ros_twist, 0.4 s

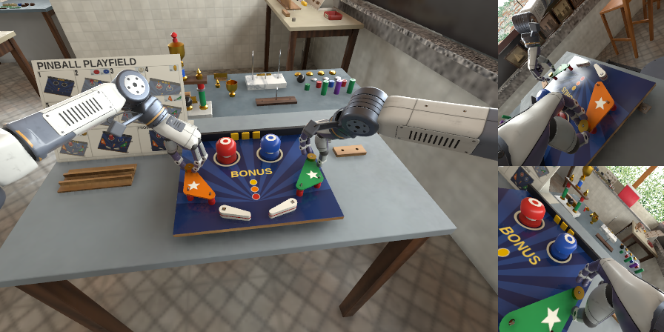R 611 -243 889, 0 0 -100, 97 22 0, 42, tips 9 17 124, 24 73 125, 6 74 125, -10 41 63, -22 40 56. L 612 88 891, 0 -1 -100, 27 96 -1, 16, tips 13 -31 124, 24 -63 125, 6 -61 125, -10 -43 56, -22 -42 51. Base. Head -7 44. Camera 133 -11 1334, 72 -9 -69, -12 -99 0

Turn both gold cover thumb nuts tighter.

right_twist: {linear: {x: 0.000, y: 0.000, z: 0.000}, angular: {x: 0.00, y: 0.00, z: 0.00}}
right_gripper: {position: 0.039}
right_thumb: {thumb_x: 0.011, thumb_y: 0.008, thumb_z: 0.000}
right_index: {index_x: 0.000, index_y: 0.000, index_z: 0.000}
right_middle: {middle_x: 0.000, middle_y: 0.000, middle_z: 0.000}
right_ring: {ring_x: 0.000, ring_y: 0.000, ring_z: 0.006}
right_little: {little_x: 0.001, little_y: 0.000, little_z: 0.008}
left_twist: {linear: {x: 0.000, y: 0.000, z: 0.000}, angular: {x: -0.01, y: -0.01, z: -0.38}}
left_gripper: {position: 0.001}
left_thumb: {thumb_x: 0.000, thumb_y: 0.000, thumb_z: 0.000}
left_index: {index_x: 0.000, index_y: 0.000, index_z: 0.000}
left_middle: {middle_x: 0.000, middle_y: 0.000, middle_z: 0.000}
left_ring: {ring_x: 0.000, ring_y: 0.000, ring_z: 0.000}
left_little: {little_x: 0.000, little_y: 0.000, little_z: 0.000}
cmd_vel: {linear: {x: 0.000, y: 0.000}, angular: {z: 0.000}}
head: {pan: 0.00, tilt: 0.00}
